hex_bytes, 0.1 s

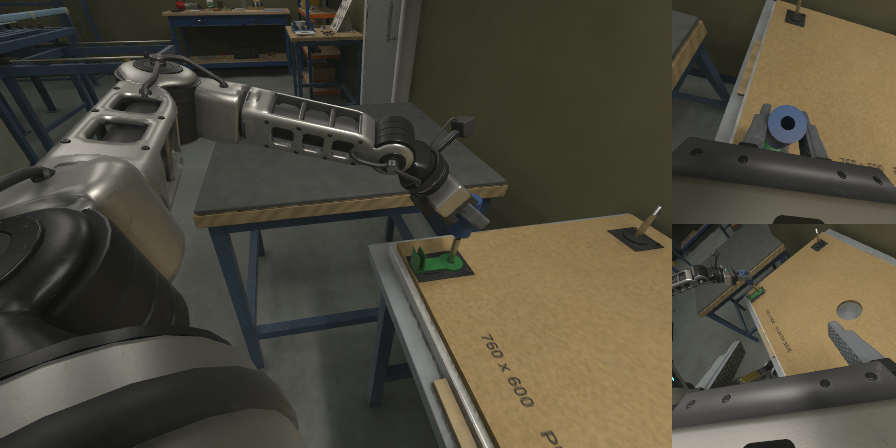R 362 94 -119, 0 58 81, 96 22 -16, 110. L 232 308 422, 75 64 14, 18 0 -98, 34. Base. Head 50 38. Camera 1231, 0 62 79, 100 0 0

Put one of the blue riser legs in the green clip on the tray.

8008008008008008000007B0800844800800800C73800800800800800
